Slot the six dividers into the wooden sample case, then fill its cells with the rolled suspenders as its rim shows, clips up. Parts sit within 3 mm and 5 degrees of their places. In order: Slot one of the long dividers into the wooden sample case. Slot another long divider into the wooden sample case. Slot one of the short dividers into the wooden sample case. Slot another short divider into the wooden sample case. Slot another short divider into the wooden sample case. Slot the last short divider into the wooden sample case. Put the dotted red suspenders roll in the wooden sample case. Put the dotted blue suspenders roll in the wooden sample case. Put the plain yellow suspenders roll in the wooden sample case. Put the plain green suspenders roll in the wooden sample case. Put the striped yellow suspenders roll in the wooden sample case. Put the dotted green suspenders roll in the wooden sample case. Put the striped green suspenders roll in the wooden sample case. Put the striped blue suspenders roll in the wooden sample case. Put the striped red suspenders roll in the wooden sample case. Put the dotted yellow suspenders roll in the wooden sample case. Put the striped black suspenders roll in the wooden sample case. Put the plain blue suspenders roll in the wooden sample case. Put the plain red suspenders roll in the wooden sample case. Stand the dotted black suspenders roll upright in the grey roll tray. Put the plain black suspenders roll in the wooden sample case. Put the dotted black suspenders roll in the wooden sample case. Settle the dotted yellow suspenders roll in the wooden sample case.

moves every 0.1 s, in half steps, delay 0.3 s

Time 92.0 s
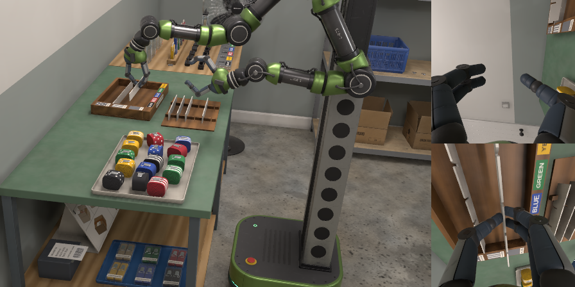C527 R443698760513599497598487487000t500493644i512507646m488507646e538642777 L495660693403485521482598487056t500537635i512465635m488464636e638650673

hold
R502508499496500501500
R504516499492502502500
R504520499
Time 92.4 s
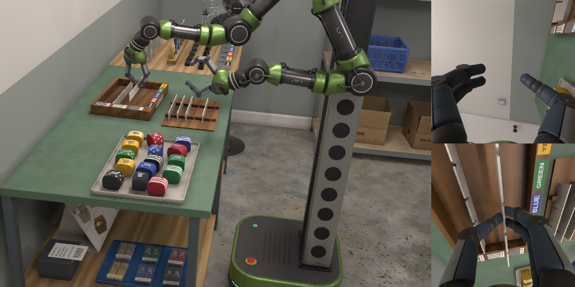C527 R443698760513599497598487487000t500493644i512507646m488507646e538642777 L495660691403484519482598492056t500537635i512465635m488464636e639649675

R502518501 L502498501
R501512504
R502510506
R504508505
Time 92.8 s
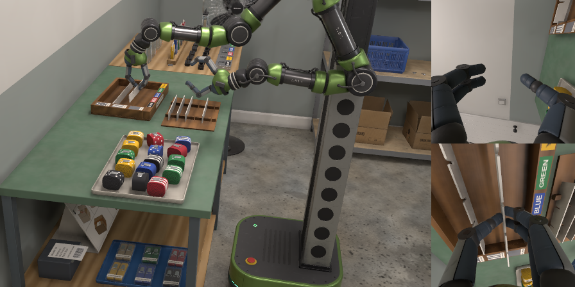C527 R444701760512599494598487486000t500493644i512507646m488507646e539643777 L495660691403484519482598492056t500537635i512465635m488464636e639649675

R503510503
R502512499504500499500
R501514498506500500500
R501510496
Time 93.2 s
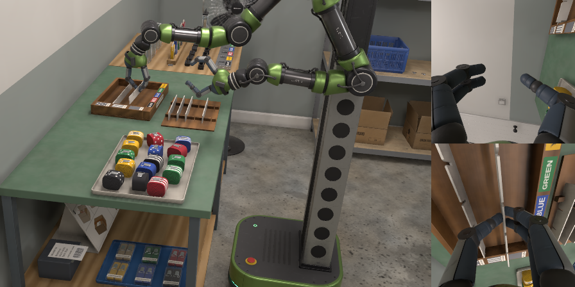C527 R444703760512599493598487486000t500493644i512507646m488507646e539643778 L495660691403484519482598492056t500537635i512465635m488464636e639649675

hold
R502502499
hold
hold
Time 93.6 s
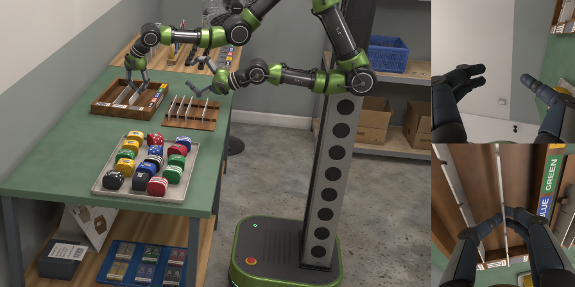C527 R443705760512599496598487486000t500493644i512507646m488507646e539643777 L495660691403484519482598492056t500537635i512465635m488464636e639649675

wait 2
R504500501500498500500
hold
R504502501
hold
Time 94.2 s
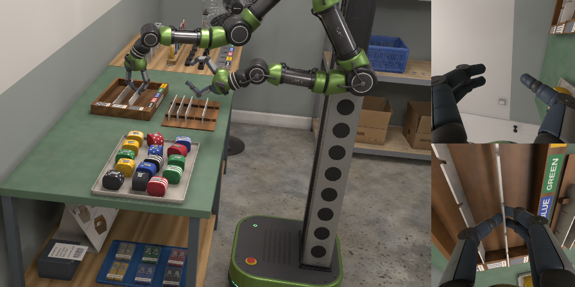C527 R443706760512599496598487486000t500493644i512507646m488507646e539643777 L495660692403484519482598492056t500537635i512465635m488464636e639649675

hold
hold
hold
R502500499
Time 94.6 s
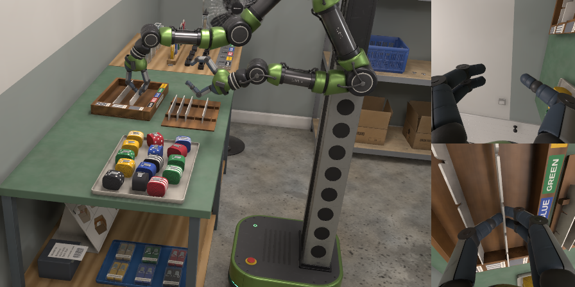C527 R444706760512599496598487487000t500493644i512507646m488507646e539643777 L495660692403484519482598492056t500537635i512465635m488464636e639649675

hold
R502502501
hold
R502502501
hold
R500502500500502500500
hold
